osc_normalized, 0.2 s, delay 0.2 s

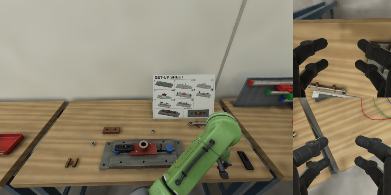R 402 -670 348, 64 -30 -71, -42 -91 0, 39, tips 18 -28 147, 18 28 147, -18 28 146, -18 -28 146. L 395 -266 130, 14 -20 -97, 10 98 -18, 44, tips 18 30 146, 18 -30 146, -18 -30 146, -18 30 146. Base. Camera 120 -6 654, 81 -2 -58, -2 -100 0

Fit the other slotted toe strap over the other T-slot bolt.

[-0.001, 0.005, 0.002, 0.000, 0.000, 0.000, 0.37, 0.000, 0.000, 0.000, 0.000, 0.000, 0.000, 0.000, 0.000, 0.000, 0.000, 0.000, 0.000, -0.001, 0.004, 0.001, 0.000, 0.000, 0.000, 0.31, 0.000, 0.000, 0.000, 0.000, 0.000, 0.000, 0.000, 0.000, 0.000, 0.000, 0.000, 0.000, 0.036, -0.156, 0.000]
